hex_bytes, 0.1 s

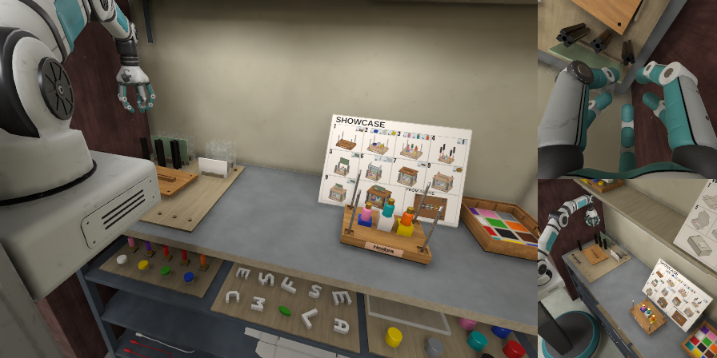R -494 230 987, 0 100 0, -76 0 65, 43, tips 0 -29 147, 28 -9 146, 17 24 147, -17 24 147, -28 -9 147. Base. Camera 486, 3 46 89, 100 -6 0

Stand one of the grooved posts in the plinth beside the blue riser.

7FC7FC852803803839BB9800800800800800800800800800800800800800800800800800800
